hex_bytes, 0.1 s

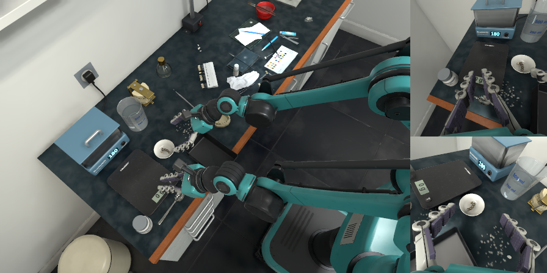R -142 805 420, -74 67 -10, -13 0 99, 102. L -157 762 228, -75 64 14, 18 0 98, 16. Camera 887, -4 89 46, 100 4 0

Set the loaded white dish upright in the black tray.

7FD7F680F8008008001E28007FF800800800800DCE
